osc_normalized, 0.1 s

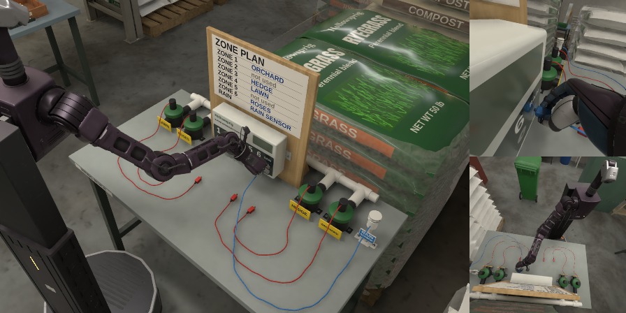R 478 -583 118, 50 -10 -86, -29 -95 -6, 10, tips 12 27 104, 19 49 105, 6 50 104, -9 36 47, -18 35 43. Base. Camera -534 -976 1232, 64 33 -70, 45 -89 0

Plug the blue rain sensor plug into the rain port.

[0.004, -0.002, 0.000, 0.000, 0.000, 0.000, 1.00, 0.000, 0.000, 0.000, 0.000, 0.000, 0.000, 0.000, 0.000, 0.000, 0.000, 0.000, 0.000, 0.000, 0.000, 0.000, 0.000, 0.000, 0.000]
